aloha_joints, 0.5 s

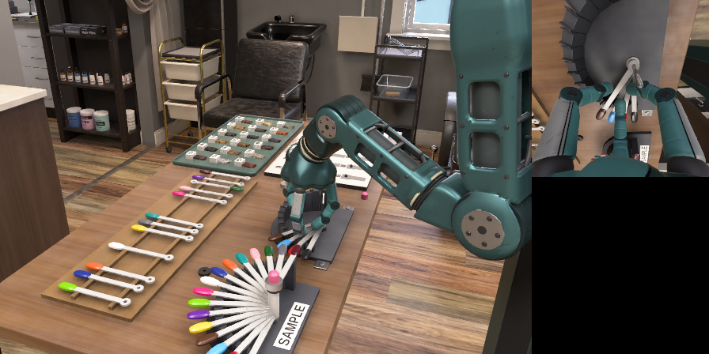R joints 35 -20 134 -8 -72 -170, 277 -159 940, 3 -5 -100, -70 71 -5, 22, tips 0 -21 152, 16 9 151, -15 9 151. Torso joints 790. Base. Camera 208 641 1401, 16 -90 -42, -98 -18 0
[0.605, -0.342, 2.333, -0.145, -1.252, -2.971, 0.15, 0.000, -0.021, 0.152, 0.016, 0.009, 0.151, -0.015, 0.009, 0.151, 0.790, 0.000, 0.000, 0.000]

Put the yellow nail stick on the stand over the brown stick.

[0.326, -0.105, 2.252, -0.456, -1.548, -2.570, 0.12, 0.000, -0.018, 0.152, 0.014, 0.008, 0.151, -0.013, 0.007, 0.151, 0.790, 0.000, 0.000, 0.000]
